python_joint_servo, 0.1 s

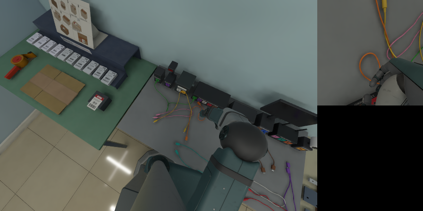R joints -79 62 93 0 -119, 205 587 70, 63 50 -60, -70 3 -71, 9, tips 17 29 106, 18 64 107, 6 43 75. Torso joints 778. Base. Head 107 69. Camera -78 227 903, -10 35 -93, 96 29 0
arm.servo_j([-1.387, 1.085, 1.619, 0.000, -2.079])
arm.gripper.move(0.009)
arm.move_thumb(0.017, 0.029, 0.106)
arm.move_index(0.018, 0.064, 0.107)
arm.move_middle(0.006, 0.043, 0.075)
torso.move(0.778)
base.move(0.000, 0.000, 0.000)
head.move(1.860, 1.200)

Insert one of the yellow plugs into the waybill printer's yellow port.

arm.servo_j([-1.385, 1.085, 1.618, 0.001, -2.080])
arm.gripper.move(0.010)
arm.move_middle(0.007, 0.043, 0.075)
base.move(-0.032, 0.000, 0.012)
